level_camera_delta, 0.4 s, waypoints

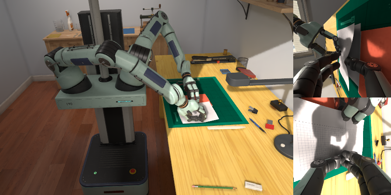R 274 737 967, 59 76 28, 80 -60 -6, 0, tips 0 -2 174, 15 8 178, -15 7 178. L 262 702 1082, 12 47 -88, -6 88 46, 14, tips 0 19 176, 15 -17 178, -15 -17 178. Camera 1499, -2 52 85, 100 4 0

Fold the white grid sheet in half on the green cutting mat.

R499503500500500501500t500501500i500497499m500497499 L500500502500500500509t500505500i500495500m500495500
